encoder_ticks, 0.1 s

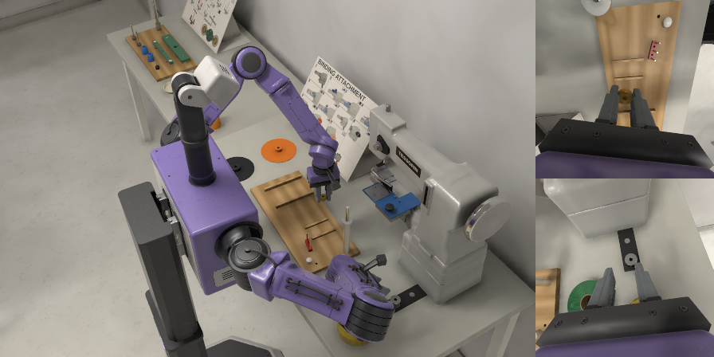R joints 96 59 42 129 -5 64 86, 455 -224 117, 64 3 -77, 4 -100 0, 34. L joints 125 16 32 108 108 49 -58, 456 125 174, 0 1 -100, -97 25 0, 23. Torso joints 826. Base. Camera -204 -1096 1627, 26 67 -70, 91 -42 -6
3142,2723,2521,3516,1995,2780,3031,34,3470,2227,2412,3273,3275,2604,1389,23,826,0,0,2048

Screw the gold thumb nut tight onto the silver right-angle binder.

3142,2723,2521,3516,1996,2780,3031,34,3451,2179,2472,3125,3339,2716,1382,0,826,0,0,2048
